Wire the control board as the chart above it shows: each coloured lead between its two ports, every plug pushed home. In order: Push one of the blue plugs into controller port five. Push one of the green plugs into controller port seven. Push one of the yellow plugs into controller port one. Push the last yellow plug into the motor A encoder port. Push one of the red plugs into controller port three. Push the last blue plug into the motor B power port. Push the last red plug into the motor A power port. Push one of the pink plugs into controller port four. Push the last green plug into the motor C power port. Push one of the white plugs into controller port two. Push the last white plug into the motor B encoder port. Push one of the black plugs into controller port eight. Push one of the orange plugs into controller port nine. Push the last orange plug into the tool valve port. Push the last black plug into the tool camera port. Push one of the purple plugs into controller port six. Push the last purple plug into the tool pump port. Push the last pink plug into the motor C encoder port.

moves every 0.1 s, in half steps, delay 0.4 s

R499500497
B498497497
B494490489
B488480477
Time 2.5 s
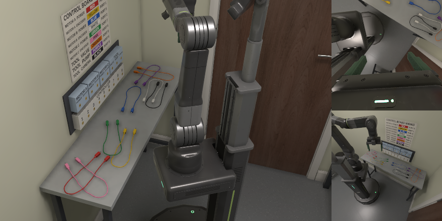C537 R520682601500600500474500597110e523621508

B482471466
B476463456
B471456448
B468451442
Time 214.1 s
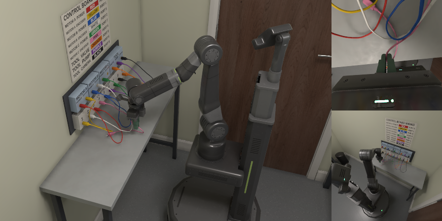C537 R467783589500600500524500597003e547677590

R534490565500444500500
R527488568502446501500
R519488571503448499500
R512486572503452499500
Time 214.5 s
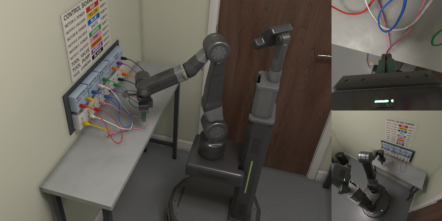C537 R476781602500600499483501598003e555676593

R504484571500454500500
R498482570500456500500
R493482572503460499500
R488482572502462501500
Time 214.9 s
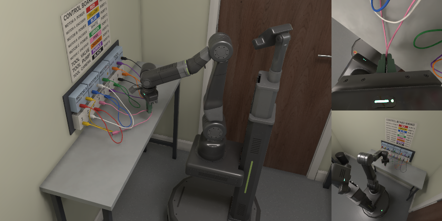C537 R480779617500600499446501584003e558676594

R487482569502464501500
R488480567502464501500
R490484559501468498500
R491488547500476500500
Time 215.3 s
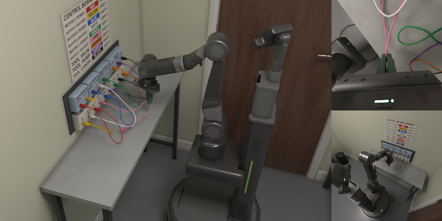C537 R479775633500600499423501564003e554676596

R495494524502486501500
R499496506
hold
hold
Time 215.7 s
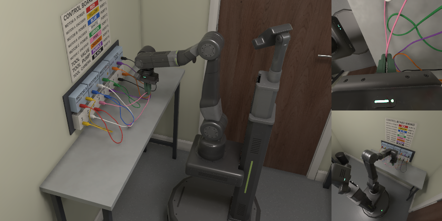C537 R477771645501600499410501544003e548677599

hold
hold
hold
R501500498
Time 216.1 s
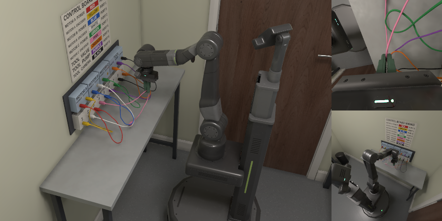C537 R476771646500600500409500542003e548677599

hold
R501498498
R501498498
hold
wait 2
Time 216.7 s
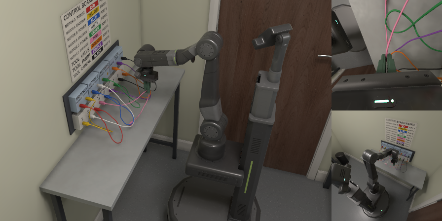C537 R476771646500600500409500542003e548677599

R495482496500490500500
R493464492500478500500
R491456491500472500500
R491456491500472500500
R489456490500472500500
R489456490500472500500
R489458490500472500500
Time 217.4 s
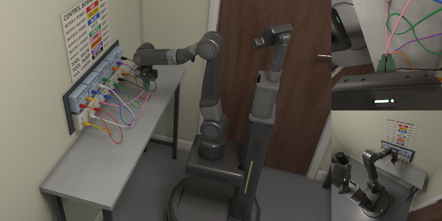C537 R475766645500600500405500532003e549677599

R491458491500472500500
R491458491500472500500
R493462492497476501500
R496478494498486499500
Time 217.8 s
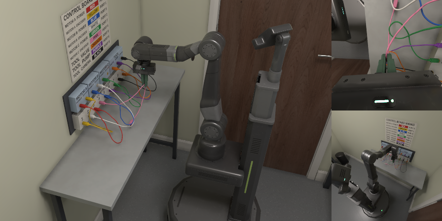C537 R473757643500600500401500512003e550677598

R499492497500496500500
hold
hold
R500490487500510500500
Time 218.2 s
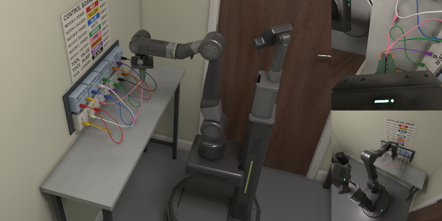C537 R471748641500600499400500493003e551677597

R500478471500520500500
R501474465500526500500
R502474468500528500500
R500474467500532500500
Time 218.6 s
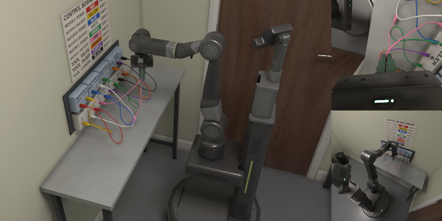C537 R471748641500600500400500493003e551677597

R501478470500536500500
R508500484500538500500
R514522498500538500500
R517534506500534500500
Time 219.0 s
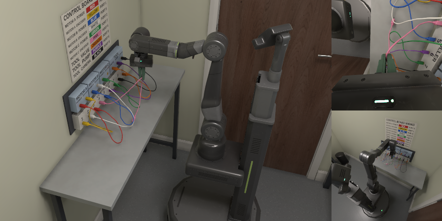C537 R471742634500600500401500513003e555676595

R519536507500528500500
R519536507500526500500
R519536507500526500500
R519536507500524500500
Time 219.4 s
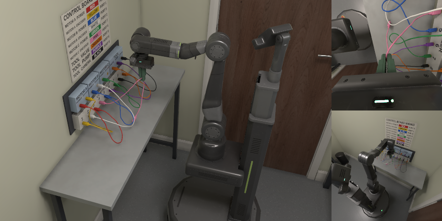C537 R472744631500600500409500541003e557676595

R519536507500524500500
R517534506500524500500
R515530505500520500500
R509518504500512500500
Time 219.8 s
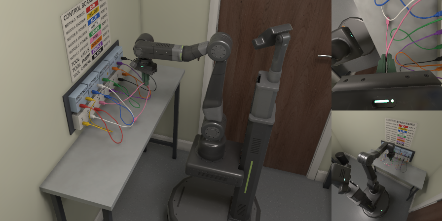C537 R476752633500600500419500558003e559676594

R504506502
hold
hold
hold
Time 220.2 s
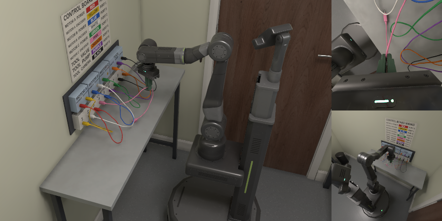C537 R480759634500600500429500570003e559676594

hold
R502510501502508501500
R503520504502514501500
R503522504500516500500
R503518504500514500500
R501510503500510500500
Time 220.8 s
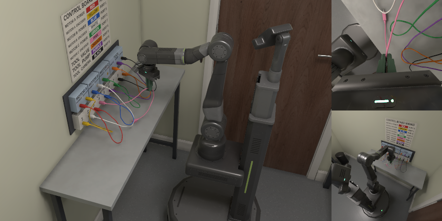C537 R480760634500600500431500572003e559676594

R502504501
hold
hold
R500498500500500500527
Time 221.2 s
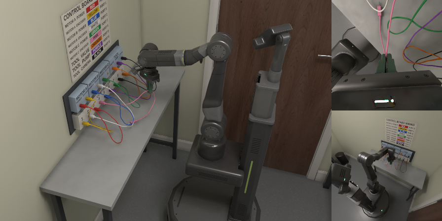C537 R480764635500600500438500579003e558676595

hold
hold
hold
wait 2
R501496498499498502500
